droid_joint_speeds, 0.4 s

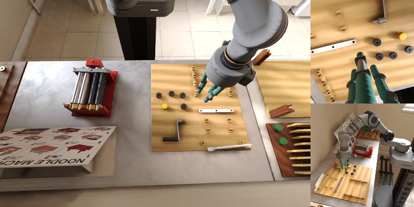R joints 4 -48 43 81 -18 66 -2, 525 292 133, -1 -1 -100, 48 -88 0, 35. Torso joints 768. Base. Camera 764 80 632, -37 3 -93, 3 100 2

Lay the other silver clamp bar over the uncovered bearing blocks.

[-0.51, 0.46, 0.55, -0.76, -0.08, 0.27, -0.05, 0.73, 0.000, 0.000, 0.000, 0.000]
